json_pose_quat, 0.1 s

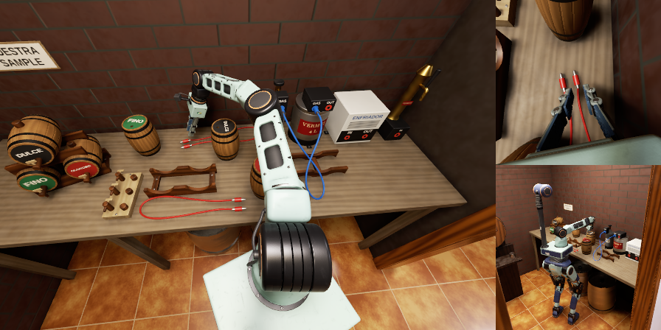R 753 45 78, 17 36 -92, 98 -10 15, 25. Base. Head -26 52. Camera -12 102 701, 56 -27 -78, -44 -90 0
{"arm": {"position": [0.753, 0.045, 0.078], "rotation": [0.075, -0.716, -0.668, -0.189], "gripper": 0.025}, "base": [0.000, 0.000, 0.000], "head": [-0.450, 0.900]}

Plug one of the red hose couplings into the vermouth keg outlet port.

{"arm": {"position": [0.754, 0.047, 0.074], "rotation": [0.074, -0.717, -0.667, -0.189]}, "head": [-0.448, 0.899]}
